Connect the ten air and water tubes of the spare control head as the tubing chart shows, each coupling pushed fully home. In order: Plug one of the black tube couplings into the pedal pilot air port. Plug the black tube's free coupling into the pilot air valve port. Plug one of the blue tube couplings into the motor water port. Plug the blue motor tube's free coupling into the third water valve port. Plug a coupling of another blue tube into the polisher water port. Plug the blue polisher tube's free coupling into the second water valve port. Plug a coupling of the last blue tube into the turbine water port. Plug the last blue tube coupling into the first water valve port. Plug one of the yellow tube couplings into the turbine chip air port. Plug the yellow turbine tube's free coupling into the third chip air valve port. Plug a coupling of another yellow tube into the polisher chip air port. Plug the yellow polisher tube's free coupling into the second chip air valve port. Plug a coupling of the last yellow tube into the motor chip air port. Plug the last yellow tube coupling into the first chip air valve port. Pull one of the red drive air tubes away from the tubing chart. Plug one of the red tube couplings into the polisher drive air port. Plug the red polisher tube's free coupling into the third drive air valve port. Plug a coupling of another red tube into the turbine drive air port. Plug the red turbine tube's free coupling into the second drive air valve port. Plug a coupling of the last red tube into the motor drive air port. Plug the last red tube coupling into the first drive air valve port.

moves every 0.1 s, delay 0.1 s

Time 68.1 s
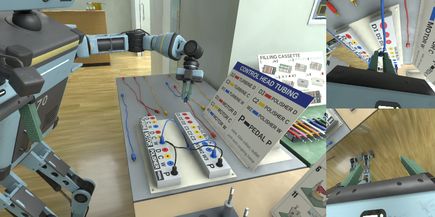C528 R442555309500600500493500400110e392537263 L523597454486590459594500466014e465546516

L489484451517523490500
L488485450515524489500
L489486451514524488500
L489486450513524486500e509477454
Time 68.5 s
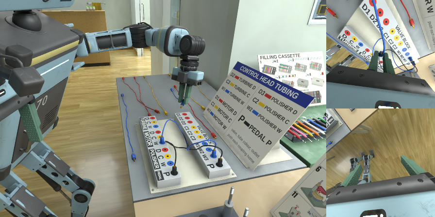C528 R442555309500600500493500400110e392537263 L518590432491599488576499435014e473537497

L488486448512524485500e505476454
L488488448511524484500
L488490446509524482500
L488496446507524482500
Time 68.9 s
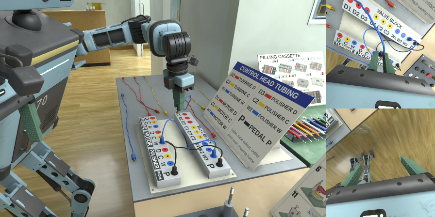C528 R442555309500600500493500400110e392536263 L513584410512599506549500413014e475528477

L487505446505523482500e497493458
L489521453504523482500e497499466
L492540465502522482500
L495549479501520484500
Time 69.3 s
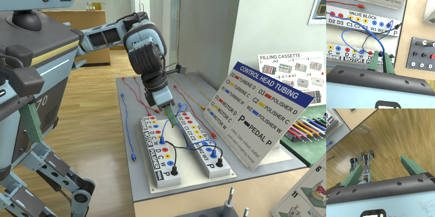C528 R442555309500600500493500400110e392537263 L507587388541591506515500401014e474525460

L497550489500516487500
L498543495499511492500e503520497
L498534498
L500521499499501499500
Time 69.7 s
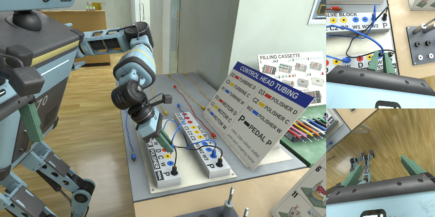C528 R442555309500600500493500400110e392537263 L506607382558582495491500400014e475534456

L500510500
L500502501500500500500
L500500501
hold
